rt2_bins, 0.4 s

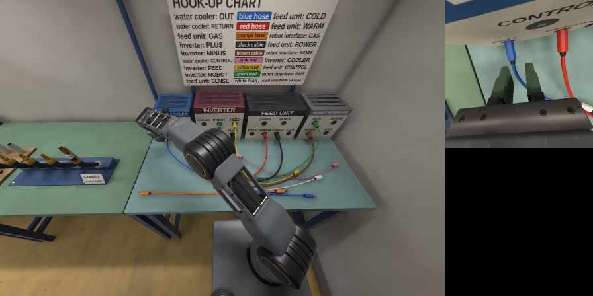R 547 426 101, 43 -1 -91, -3 -100 -1, 22. Base. Camera 18 165 628, 65 -2 -76, -3 -100 0

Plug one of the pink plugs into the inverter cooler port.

0 105 76 133 127 113 130 194 128 128 128
